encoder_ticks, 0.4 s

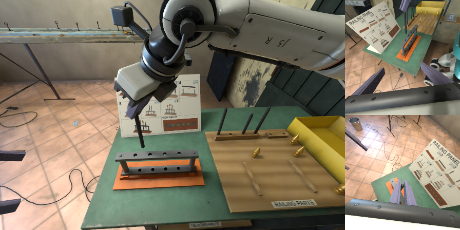R joints 107 17 -79 104 -90 73 -143, 440 100 309, 33 46 -82, 82 -58 0, 11. L joints 99 123 -85 130 126 -71 -47, 303 351 231, 42 -56 -71, -80 -61 0, 128. Torso joints 344. Base. Camera 156 -1 525, 78 -1 -63, -1 -100 0
3263,2243,1146,3231,1018,2873,417,11,3177,3444,1081,3524,3485,1236,1513,128,344,0,0,2048

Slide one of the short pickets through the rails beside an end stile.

3242,2203,1131,3233,988,2843,419,0,3178,3445,1080,3524,3486,1236,1510,128,344,0,0,2048
